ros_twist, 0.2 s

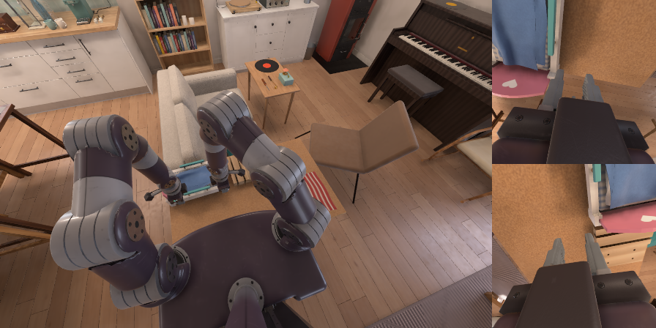R 352 -18 192, 6 0 -100, 100 0 6, 36. L 354 183 192, 6 7 -100, -100 0 -6, 33. Base. Camera 7 -19 930, 50 -16 -85, -30 -95 0

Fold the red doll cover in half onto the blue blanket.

right_twist: {linear: {x: -0.089, y: -0.129, z: -0.015}, angular: {x: -0.01, y: 0.05, z: 0.00}}
right_gripper: {position: 0.036}
left_twist: {linear: {x: -0.092, y: -0.129, z: -0.016}, angular: {x: -0.04, y: 0.05, z: 0.00}}
left_gripper: {position: 0.038}
cmd_vel: {linear: {x: 0.000, y: 0.000}, angular: {z: 0.00}}
